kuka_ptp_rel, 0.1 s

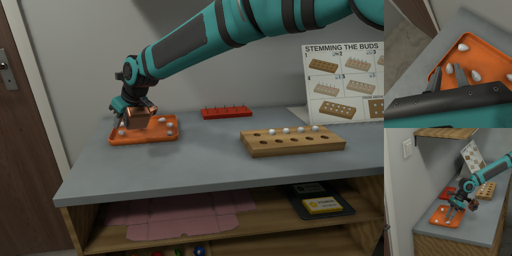R joints -22 16 96 11 33 162, 852 342 846, 48 31 -82, 54 -84 0, 31. Camera 107 411 1155, 82 -37 -43, -42 -91 -3

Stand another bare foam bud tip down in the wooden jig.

PTP_REL {A1 0.04, A2 0.05, A3 0.11, A4 0.09, A5 -0.14, A6 -0.13}
